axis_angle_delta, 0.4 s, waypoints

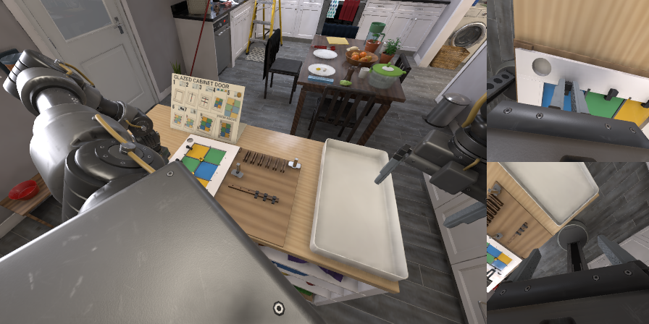R 456 -24 1305, 0 0 -100, 0 -100 0, 110. L 177 675 934, 0 0 -100, 88 47 0, 13. Base. Head 48 50. Camera 101 58 1617, 43 48 -77, 74 -67 0

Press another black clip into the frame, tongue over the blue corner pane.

right position: 0.0 0.0 0.0
left position: 0.0 0.0 -1.0; gripper: 0.0
base: 0.0 0.0 0.0
head: -0.1 0.0
